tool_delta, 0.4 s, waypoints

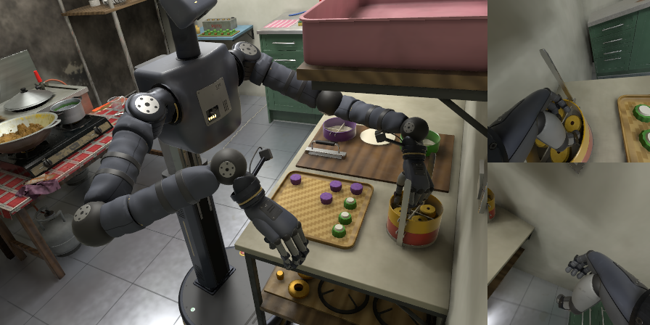R 8 588 540, 0 100 0, 80 0 -60, 47, tips 15 16 124, 21 78 125, 4 79 125, -12 79 122, -28 81 109. L 355 730 792, -27 96 -6, -6 4 100, 25, tips 15 -19 124, 15 -75 125, 7 -44 68, -10 -41 61, -21 -40 55. Base. Camera 833, -8 55 83, 99 14 0

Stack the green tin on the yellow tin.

R500499500500500500501t500500500i500500500m500500500r500500500l500500500 L509498470500500500502t500501501i500499501m500500505r500500502l500500503 B500500500
